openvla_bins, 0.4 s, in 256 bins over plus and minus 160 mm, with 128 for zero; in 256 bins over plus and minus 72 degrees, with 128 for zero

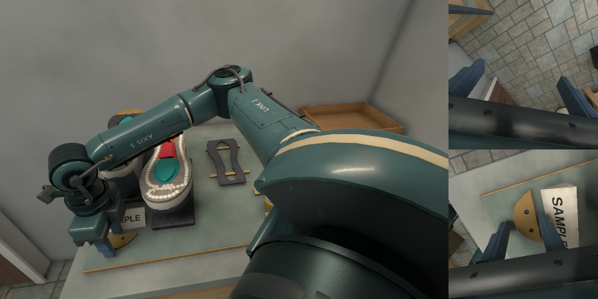R -239 195 473, 0 80 60, -11 -59 80, 45. L -508 193 41, 0 80 60, -56 50 -66, 110. Base. Head -56 37. Camera 470, 0 -80 -60

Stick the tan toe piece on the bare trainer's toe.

128 131 130 128 128 128 104 128 128 128 128 128 128 255 128 128 128 128 128
